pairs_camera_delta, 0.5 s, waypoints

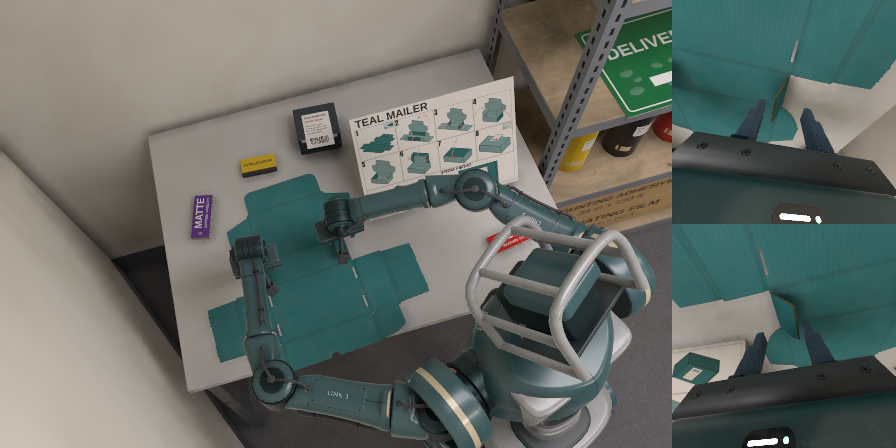R 11 32 1602, 3 26 96, -94 32 -6, 51. L -188 113 1566, -1 27 96, -95 30 -9, 50. Base. Camera 2324, -8 -45 -89

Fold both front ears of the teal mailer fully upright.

R: position x=+1 y=-14 z=-7 rotation rx=-2.0 ry=-0.5 rz=+0.6 | L: position x=+95 y=+93 z=-2 rotation rx=-4.5 ry=+3.2 rz=-1.2 | base forward=+0 left=+0 turn_left=+0.0
